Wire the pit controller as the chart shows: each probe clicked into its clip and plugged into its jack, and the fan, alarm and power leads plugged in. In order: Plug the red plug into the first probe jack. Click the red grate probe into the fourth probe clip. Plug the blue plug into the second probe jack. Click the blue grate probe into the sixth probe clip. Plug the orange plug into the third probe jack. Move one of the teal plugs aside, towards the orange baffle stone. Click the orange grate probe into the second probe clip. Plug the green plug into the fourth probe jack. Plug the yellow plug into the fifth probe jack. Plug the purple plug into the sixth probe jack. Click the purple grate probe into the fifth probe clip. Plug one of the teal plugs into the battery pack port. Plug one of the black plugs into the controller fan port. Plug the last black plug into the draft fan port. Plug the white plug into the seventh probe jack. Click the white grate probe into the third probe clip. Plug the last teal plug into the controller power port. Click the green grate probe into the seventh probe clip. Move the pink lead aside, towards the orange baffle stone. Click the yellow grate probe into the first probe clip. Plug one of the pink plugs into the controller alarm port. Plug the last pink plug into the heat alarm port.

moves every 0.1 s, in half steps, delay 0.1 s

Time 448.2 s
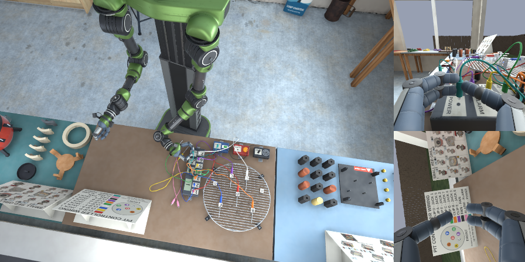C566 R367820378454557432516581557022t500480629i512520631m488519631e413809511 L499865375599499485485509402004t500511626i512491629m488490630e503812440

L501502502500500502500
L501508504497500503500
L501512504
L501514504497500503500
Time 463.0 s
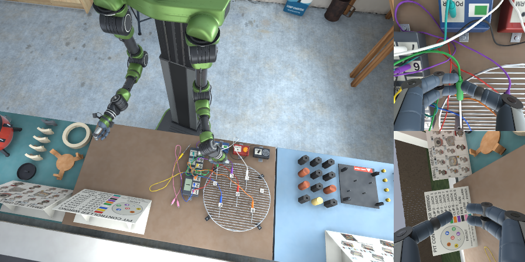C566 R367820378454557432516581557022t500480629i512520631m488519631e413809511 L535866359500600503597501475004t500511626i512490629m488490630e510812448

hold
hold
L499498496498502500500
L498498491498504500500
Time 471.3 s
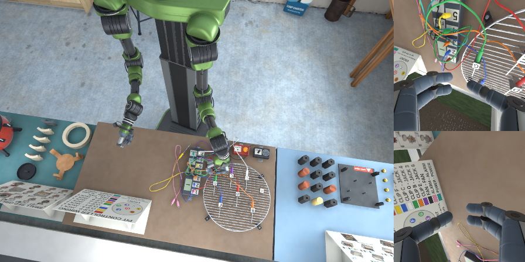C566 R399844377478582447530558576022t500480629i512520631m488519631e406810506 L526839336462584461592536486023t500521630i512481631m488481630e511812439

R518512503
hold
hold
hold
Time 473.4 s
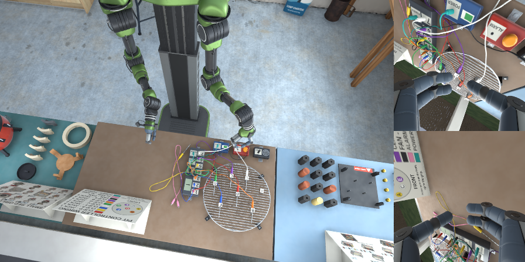C566 R435847385494585448511553584022t500480629i512520631m488519631e406811507 L563838373470582451592539508023t500521630i512481631m488481630e524812470

hold
hold
hold
hold
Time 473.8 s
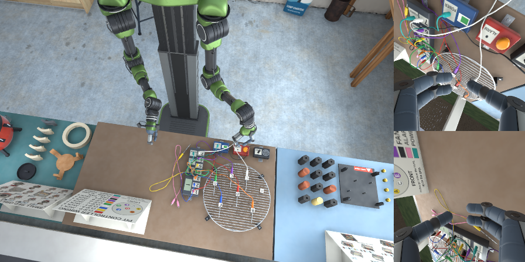C566 R437848384495585448509552585022t500480629i512520631m488519631e406811507 L565838375471582451592539511023t500521630i512481631m488481630e525812473

L500496508
hold
hold
hold
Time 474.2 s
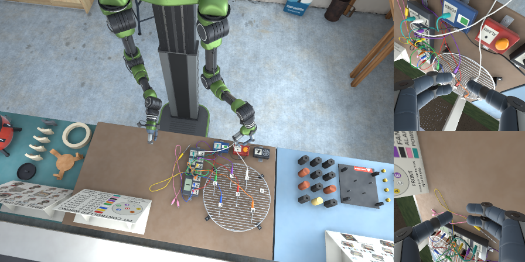C566 R437847385495585448509552585022t500480629i512520631m488519631e406811508 L566838376471582450592539511023t500521630i512481631m488481630e525812473

hold
hold
hold
hold
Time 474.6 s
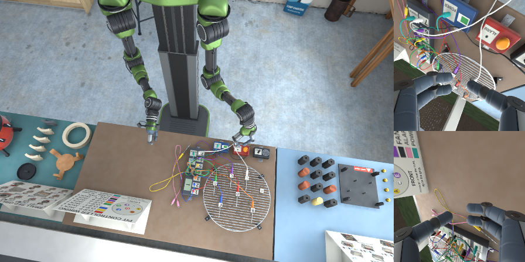C566 R437848384495585448509552585022t500480629i512520631m488519631e406811507 L566838375471582451592539511023t500521630i512481631m488481630e525812473

R517512506507498498500
R539528510516496496500
R568552515526494494500
R592568520537494493500
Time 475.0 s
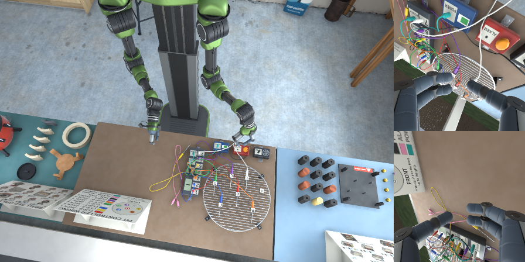C566 R441850385497588452509548587022t500480629i512520631m488519631e407811506 L566838376471582450592539511023t500521630i512481631m488481630e525812473

R609578524545492495500
R617582528549492496500
R616580530552490497500
R608576528552490499500
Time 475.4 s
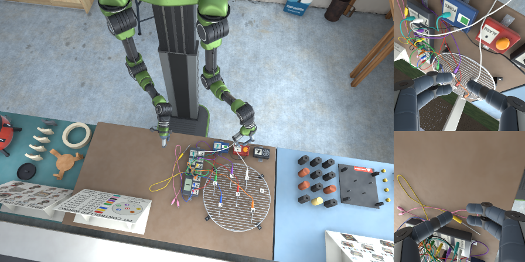C566 R455861389500596471506529595022t500480629i512520631m488519631e411812496 L566838375471582450592539511023t500521630i512481631m488481630e525812473

R589560523544492499500
R563542518533494500500
R536524511520498501500
R516510508
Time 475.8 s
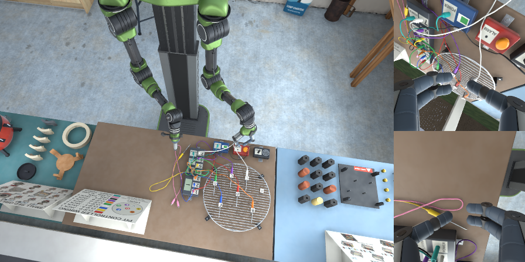C566 R471873393500600495502505600022t500480629i512520631m488519631e420811483 L566838375471582450592539511023t500521630i512481631m488481630e525812473

hold
hold
hold
hold
R500506502
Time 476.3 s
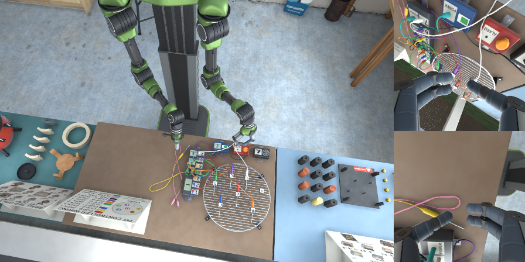C566 R473874394500600500502500600022t500480629i512520631m488519631e422811481 L566838376471582450592539511023t500521630i512481631m488481630e525812473

R500514502
R499526504500498500500
R499536504
R499540504
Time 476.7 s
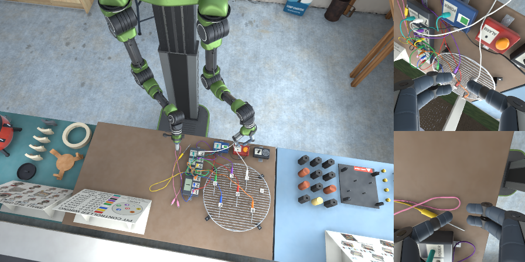C566 R473876394500600500502500600022t500480629i512520631m488519631e422811481 L566838376471582450592539511023t500521630i512481631m488481630e525812473

R499542504
R500538502
R500532502
R498522501
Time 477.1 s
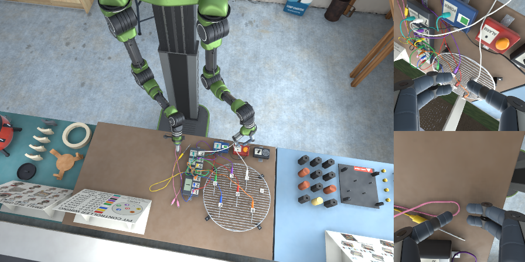C566 R473883394500600500501500600022t500480629i512520631m488519631e423811480 L566838376471582450592539511023t500521630i512481631m488481630e525812473

R497516503
hold
Rt500499501
hold
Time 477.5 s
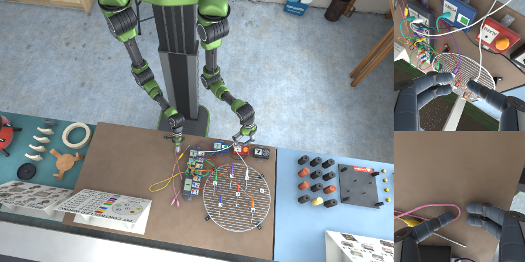C566 R473885394500600500501500600021t500481628i512520631m488519631e423810479 L566838376471582450592539511023t500521630i512481631m488481630e525812473

Rt500498502i500499500
hold
Rt500497502
Rt500503501i500495500m500495500
Rt500504501i500495500
Ri500495500m500495500
Rt500504501i500495500m500495500
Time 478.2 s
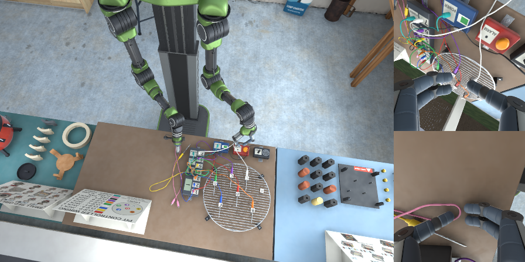C566 R473885394500600499501501600014t500484629i512515631m488515631e423811479 L566838376471582450592539511023t500521630i512481631m488481630e525812473

Rt500504501i500495500m500495500
Rt500504501i500495500m500495500
Rt500504501i500495500m500495500
Rt500504501i500495500m500495500
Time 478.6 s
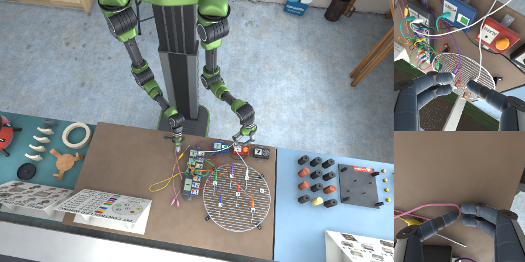C566 R474885394500600499501501600004t500488629i512510631m488510631e423811479 L566838376471582450592539511023t500521630i512481631m488481630e525812473

R497504505t500504501i500495500m500495500
Rt500504501i500495500m500495500
Rt500504501i500495500m500495500
Rt500504501i500495500m500495500
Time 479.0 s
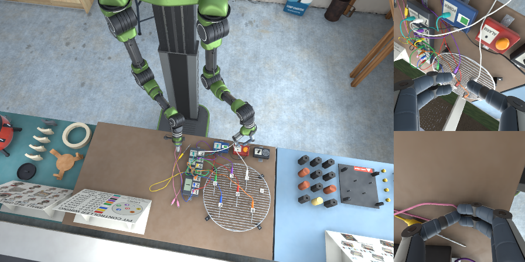C566 R474885394500600500501500600000t500493629i512505631m488505631e423811479 L566838376471582450592539511023t500521630i512481631m488481630e525812473

Rt500504501
Rt500505500
Rt500505497i500495497m500495497
Rt500510493i500490494m500490494
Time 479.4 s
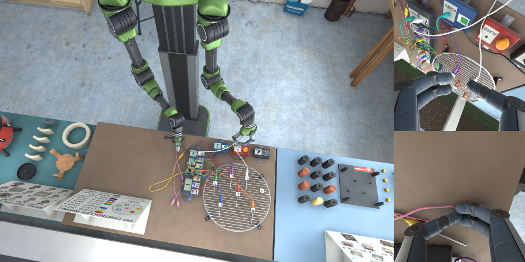C566 R474885394500600499501501600000t500495630i512503632m488503632e423810479 L566838376471582450592539511023t500521630i512481631m488481630e525812473

Rt500513489i500487491m500487491
Rt500513490
hold
hold
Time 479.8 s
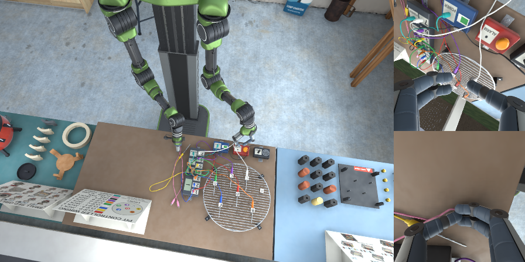C566 R474885394500600500501500600000t500496629i512502631m488502631e423811479 L566838376471582450592539511023t500521630i512481631m488481630e525812473

hold
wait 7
R497500505
R497494505
R497482503
